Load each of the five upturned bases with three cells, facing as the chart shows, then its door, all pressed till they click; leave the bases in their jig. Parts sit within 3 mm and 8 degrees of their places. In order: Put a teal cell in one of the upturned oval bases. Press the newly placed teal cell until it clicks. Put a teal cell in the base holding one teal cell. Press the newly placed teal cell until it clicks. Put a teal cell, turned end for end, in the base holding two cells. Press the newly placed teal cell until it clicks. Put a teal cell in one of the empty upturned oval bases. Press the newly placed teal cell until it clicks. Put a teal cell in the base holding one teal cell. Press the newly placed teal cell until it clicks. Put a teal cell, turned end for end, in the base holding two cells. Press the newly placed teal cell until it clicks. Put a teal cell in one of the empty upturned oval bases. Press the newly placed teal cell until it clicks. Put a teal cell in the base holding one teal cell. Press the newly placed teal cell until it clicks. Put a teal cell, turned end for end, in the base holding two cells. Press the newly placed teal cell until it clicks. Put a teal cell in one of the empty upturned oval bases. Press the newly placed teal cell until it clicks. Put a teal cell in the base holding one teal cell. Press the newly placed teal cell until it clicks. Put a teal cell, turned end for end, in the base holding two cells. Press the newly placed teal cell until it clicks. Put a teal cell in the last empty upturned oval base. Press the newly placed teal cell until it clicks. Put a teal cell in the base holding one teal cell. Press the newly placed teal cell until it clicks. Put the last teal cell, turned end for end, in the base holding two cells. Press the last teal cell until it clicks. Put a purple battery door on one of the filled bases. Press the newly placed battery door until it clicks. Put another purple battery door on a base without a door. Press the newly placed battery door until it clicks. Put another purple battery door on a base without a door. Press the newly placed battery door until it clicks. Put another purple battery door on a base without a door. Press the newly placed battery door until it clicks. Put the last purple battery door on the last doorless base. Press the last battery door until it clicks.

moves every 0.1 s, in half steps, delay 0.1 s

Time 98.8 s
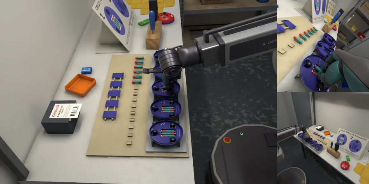C544 R515683441500600493513507599000t516538621i516559622m507533574r492529568l483531560e540627421

R499496502i500501500r499500500l500500501
Rt500499500r500501500l500500501
R499496502t500499500i500501500r500501500l500501500
R497494500500502500500t500496500i500503500m500500503r500500502l500500502
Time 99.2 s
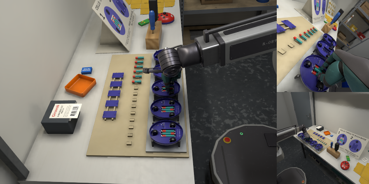C544 R515682441500600493513507599000t516536622i516560622m507533574r492529569l483530560e540626421

R497490495497512500500t499493500i499506501m500501507r500500504l500501506
R495488486494524501500t499492500i499507501m500502508r500500505l500501505
R493492479493526502500m500503508l500501505
R493498479493522502500m500502506r499501503l500501504
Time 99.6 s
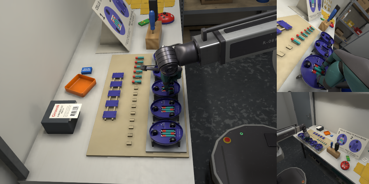C544 R514680437497599490529511595009t515528622i515568623m507535584r492529574l482531566e536624420

R496500489497514500500r499501503
R497504500l500501502
R498510503r500501502l500501502
R499516502l500501502
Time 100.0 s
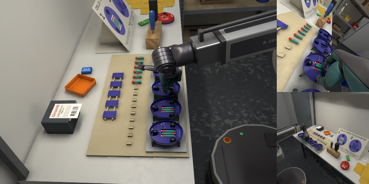C544 R514681436496599489533511594010t515527621i515568623m507536586r491531577l482532568e535624419

R499520502
R499520502
R499518502497500500500l500500501
R498512499
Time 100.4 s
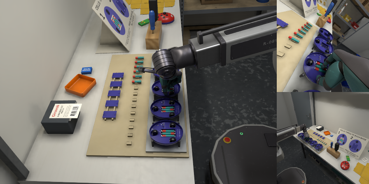C544 R514683437496599490533511594009t515527621i515567623m507536586r491531578l482533570e535626419

R497500498
R497488498t500499500i500502500
R499480502t500498501i500502500
R500480503
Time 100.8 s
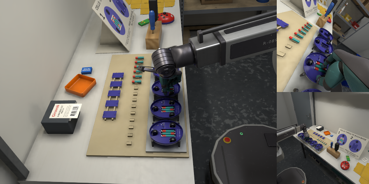C544 R514680436496599489533512594012t515526622i515569623m507536586r491531578l482532570e535624419

R499488502t500499500i500501500
hold
hold
hold
R487486510501496498500t500502500i500497500
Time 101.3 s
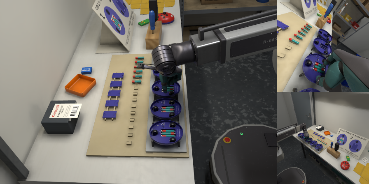C544 R514679436496599488533512594013t515525622i515570623m507536586r491531578l482532570e535623419

R473472522504492498500i500496500
R448476538507488498500t501507499i501492499m500499497r500499497l501499498
R427490552508484499500t500502500i500499500m500500501r500500499l501500501
R415504560508482499500
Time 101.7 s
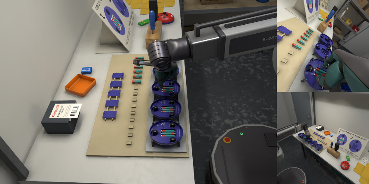C544 R506674442498600492526508596005t516530621i516564622m507535585r491531577l482532569e526620423

R414516562508482499500r500501501
R420524560507484501500
R432530551507484501500
R452534536507486501500
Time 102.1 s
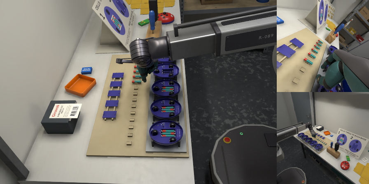C544 R486679456501600498512502599007t515529622i515566623m507536587r492532579l482532570e511625431

R470530522506490502500
R486518512
hold
R499502502
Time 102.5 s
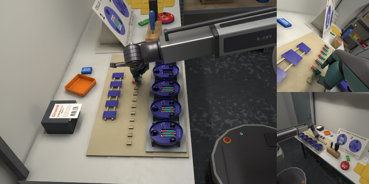C544 R482683460500600500508500600007t515529622i515566623m507536587r492532579l482532571e509629433

hold
hold
hold
hold
R491506508t500502500i500497500
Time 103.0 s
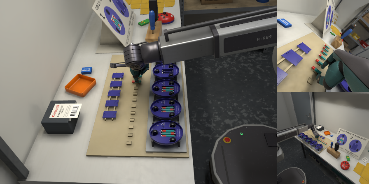C544 R482683459500600500508500600007t515529622i515566623m507536587r492532579l482532571e509629433

R482514514t500507499i501492499m500499497r500499496l501500498
R483520512t500501500i500499500m500501500r500500499l500500501
R492524507t500500501i500499500l500500501
R498522503t500500501i500501500
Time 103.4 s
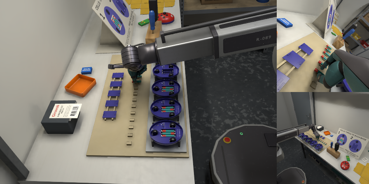C544 R480687462500600500508500600003t515532622i516563622m507536586r492532578l482532570e506633435

R499516502t500501500
R499510502
hold
hold
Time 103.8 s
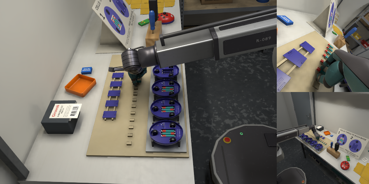C544 R480690462500600500508500600002t515533622i516562622m507537587r492532578l482532570e506635435

Rt500501500i500498500
Rt500505500i501495499
hold
Rt500504500i500501500
Rt500501499i500501500
Rt500505498i500495499m500499497r500499497l501500498
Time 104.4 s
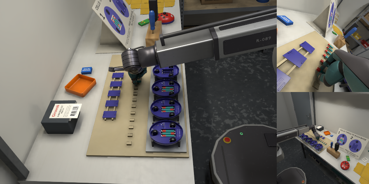C544 R480690462500600500508500600000t515536622i516561622m507537587r492532578l482532570e506635435

Rt500506498m500498496r500499496l501499496
Ri501494499m500498496r500499496l502499496
Rt501506498i501494498m500498496r500499496l502499496
Rt501507498m500498496r500499496l501499496
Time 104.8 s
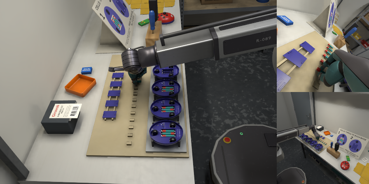C544 R480690462500600500508500600000t515537622i516559622m507535582r492531574l483531566e506635435

Rm500499496r500499496
Ri501494499m500499496r500499496l501500498
Rm500499496r500499496l501501498
R499496502
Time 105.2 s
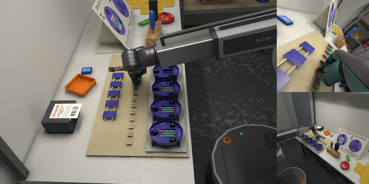C544 R480690462500600500508500600000t515538622i516559622m507533578r492530570l483530562e506635435

R499488502m500500497r500500496l500501499
R508472503
R519454508
R543448513
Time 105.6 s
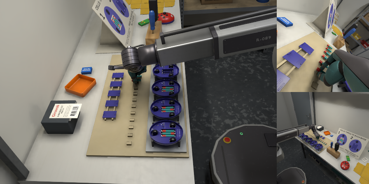C544 R481685462500600500508500600000t515537622i517558622m507533575r492529568l483531560e508630435

R571448520
R592458526
R599470529500498497500
R599484529
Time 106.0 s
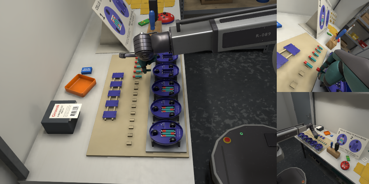C544 R497675466499600500507500600000t515537622i517558622m507533574r492529567l483531560e527621439

R593496527
R577506522
R552518515
R525518510
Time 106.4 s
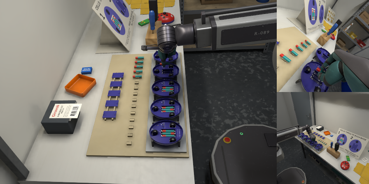C544 R516674471500600500506500600000t515537622i517558622m507533574r492529567l483531560e544622442

R506510505
R499502502
hold
hold
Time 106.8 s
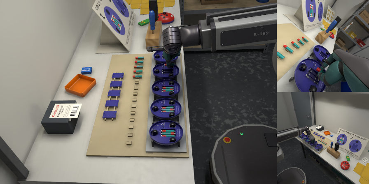C544 R518676472501600500507500600000t515537622i517558622m507533574r492529567l483531560e545623443

hold
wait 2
R493510502510504500500
R488518503518506499500
R487524500518506499500
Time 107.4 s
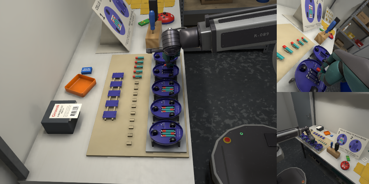C544 R517679473501600509510491599000t515537622i517558622m507533574r492529567l483531560e543626440

R491526498514506498500
R497522500508504499500
R499514502
R499508502t502508497
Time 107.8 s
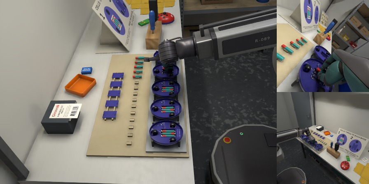C544 R516682472502599514512486598000t515537622i517558622m507533574r492529567l483531560e540632438

Rt501506498i500497499
R499500502497500500500t500502500i500499500r500500499
R499498502492500501500t500499500i500501500r500500501l500500501
R499496504487500500500r499500500l500500499
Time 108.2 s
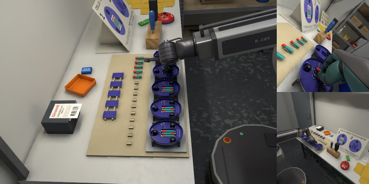C544 R516683472501599511512489599000t515536622i516559622m507533574r492529568l483531560e541631439

R499496504484500500500t500499499i500501500r500500499l501500500
R499496504486500502500t500499500i500501500r500500499l501500500
R499494502488500503500t500497500i500503501
R498490496486504502500t500494500i499506501m500501505r500500503l500500502
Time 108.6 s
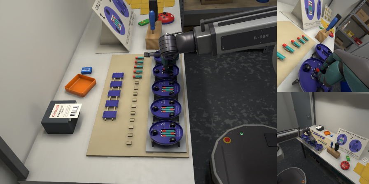C544 R516682472500600501512499599000t515535622i516561622m507533574r492529568l483531560e541628443

R499486489483508502500t500492500i499507501m500502508r499501507
R499490482483510502500m500502508r499501507l500500506
R499496479486510502500m499502507r499501506l499501507
Rr500501504l499501507
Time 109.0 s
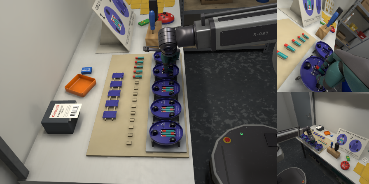C544 R516679468498599489519511597009t515527622i515568623m506535584r491530576l482531566e541623444

R498504499m500501503l500501502
R499512502l500501502
R499518502l500501503
R499520502
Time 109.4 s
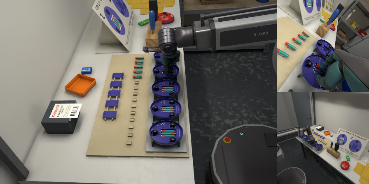C544 R516681468498599489519511597010t515527622i515567623m506536586r491531578l482532569e540625444

R499520502497500500500l500500501
R498518499497500500500l500500501
Ri499503500
R498502499i499504500
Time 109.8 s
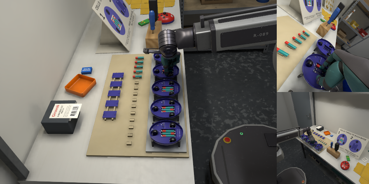C544 R516683468497599489519511598009t515527622i515566623m507536586r491531578l482532570e540626444

R498488499i499505500
R499480502t500498500i499506500
R499480502i500503500
R499488502i501500500
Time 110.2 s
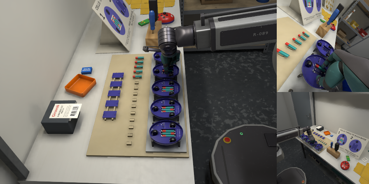C544 R516679468497599488519512597014t515525622i515571623m507536586r491531578l482532570e541623444

Ri500498500
R499500502
hold
R499500502500498500500t500501500
R492492504500482500500t500503500i500497500
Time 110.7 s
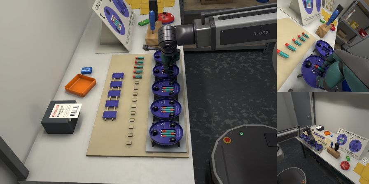C544 R516679468498599488519512597013t515525622i515570623m507536586r491531578l482532570e541623445

R485484506501464498500t500504499i501497500m500500499r500500499l501500499
R473484509503444500500t500501500i501500500m500500501r500500499l501500500
R460486512502428501500i500499500m500500501
R453488511502416501500t500504499i500494499m500499499r500500498l501500499
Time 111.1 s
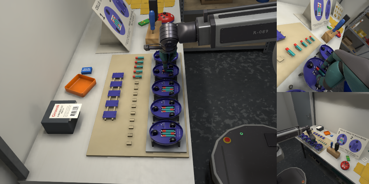C544 R512676469502599489486511598009t515528621i516568623m507536587r491531578l482532570e544620447

R448492508503412502500t500500501i499500500m499500500r499500500l500500501
R445496505502412504500t500501500i500499500r499500500l500500501
R445498505502410504500t500505499i500496499m500499497r500499497l501500499
R448502505501410506500t500499500i500501500m501500500r501500500l501500501
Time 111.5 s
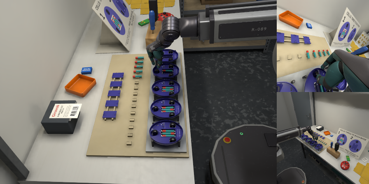C544 R501674471508600494428510569007t515529622i515566623m506536586r491531578l482532570e544619455

R450504502501410506500m500501501
R452506500501410506500t500497501m500501502r500500501
R454506500498410506500i500501500
R457508500496410505500
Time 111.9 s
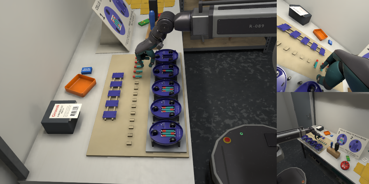C544 R489675471506600501400506499008t515528622i515566623m506536587r492531578l482532570e538621468

R462512500496410505500
R466514501496410505500
R470514502496410502500
R475516506494410501500
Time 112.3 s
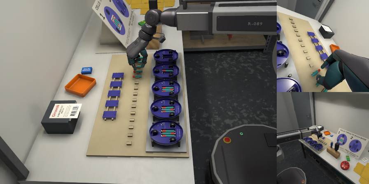C544 R482677471502600503423504437008t515528622i515566622m506536587r492531579l482532571e523624482

R479518507494410501500
R487518507494418501500
R491518508496428499500
R497516508496444499500
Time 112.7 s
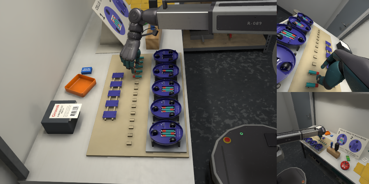C544 R479681473500600502468501405008t515528622i515566622m506536587r492531579l482532571e506628491

R501514506497460498500
R502508504498478499500
hold
hold
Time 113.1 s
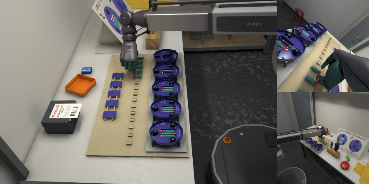C544 R479683474499600500493500400008t515528622i515566622m506536587r492531579l482532571e501630493

hold
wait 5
R498502499
hold
R500500500
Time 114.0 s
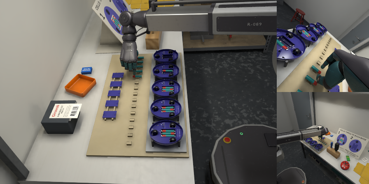C544 R479683473500600500493500400008t515528622i515566622m506536587r492531579l482532571e501630493

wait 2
R502506494t500502500i500503501
R504512488i500499500
R503520490t500501500i500499500
R499524494t500506498i500496499m500499498r500500498l500500499
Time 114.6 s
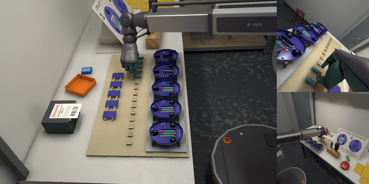C544 R480685472500600500493500400007t515530622i515567623m506536587r492531579l482532571e501632491

R498522499t500502500i500501500m499500500r500500499l500501500
R500516500t500502500i500499500m500500501
R500508500i500501501m500500501
Ri500498500
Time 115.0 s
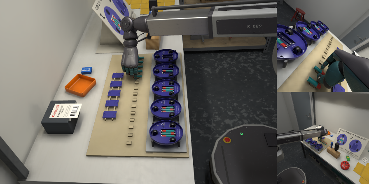C544 R480689471500600500493500400003t515533622i515566623m506536587r492531578l482532570e501635491

Rt500502500i500497499
Rt500504500i501495499
Ri500499500
Rt500504500i500503501
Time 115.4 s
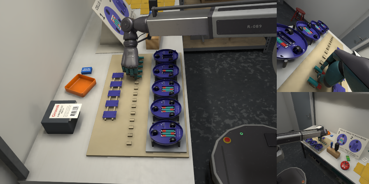C544 R480689471500600500493500400000t515535622i516562622m506536587r492531578l482532570e501635491

Rt500499500i500502500
Rt500498500i500498500
Ri500499500
Ri500501500
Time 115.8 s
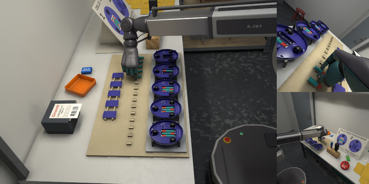C544 R480689471500600500493500400000t515534622i516563622m506536587r492531578l482532570e501635491

Ri500499500
Ri500496499
Ri500495499
hold
Ri500503501
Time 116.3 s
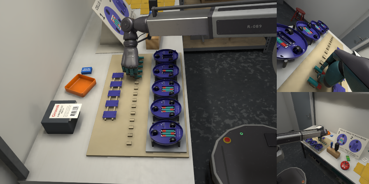C544 R480689471500600500493500400000t515534622i516559622m506536587r492531578l482532570e501635491

Rt500502499i500501500
Rt501507498i501495499m500499497r500499497l501499498
Rm500498496r500499496l501499496
Rt500506498m500498496r500499496l502499496
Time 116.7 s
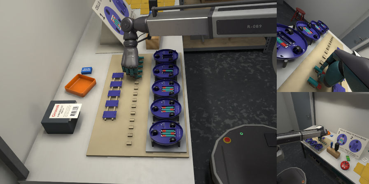C544 R480689471500600500493500400000t516537621i516559622m506535585r492531576l482532568e501635491

Rt500506499i500495499m501498496r500499496l502499496
Rt500507499i500495499m501498496r500499496l501500496
Rt501507498m500499496r500499496l501500497
Ri501495499m500499496r500499496l501500497
